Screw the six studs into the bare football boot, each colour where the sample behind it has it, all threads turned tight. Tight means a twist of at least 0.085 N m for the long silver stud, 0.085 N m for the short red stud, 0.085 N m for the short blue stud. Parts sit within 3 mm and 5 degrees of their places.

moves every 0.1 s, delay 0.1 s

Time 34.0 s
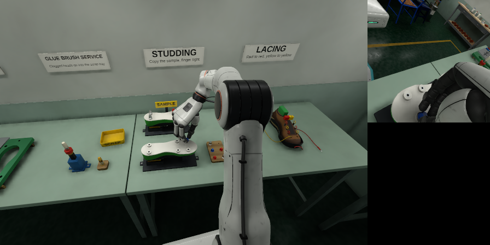C542 R503657394500600500418500442004t521554677i533583678m509577678r486559585l470557577e529556321

R500501499
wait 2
R500498499
R500496499
R500495499
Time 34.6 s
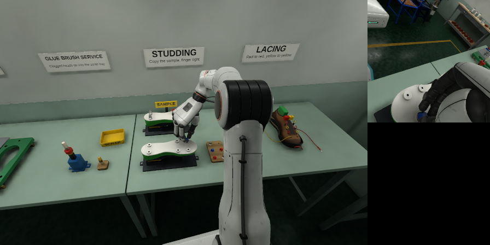C542 R503656394500600500418500442005t521554677i533583678m509577678r486559585l470557577e529556321

R500495499
R500496499t501504499r499500500
Rm500499500
Rl500500501
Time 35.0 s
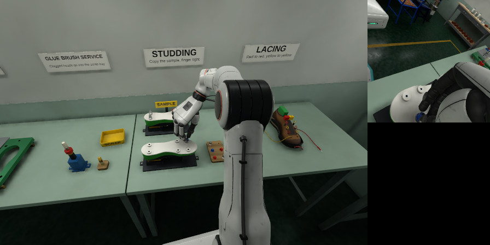C542 R503655394500600500418500442000t521558676i533582678m509576677r486559585l470557577e529556321

Rt501502500
Rl501500500
Rt501498500i500501500m500503500r500500502l501499501
Rt500492500i500504500m500508500r500498504l500500502
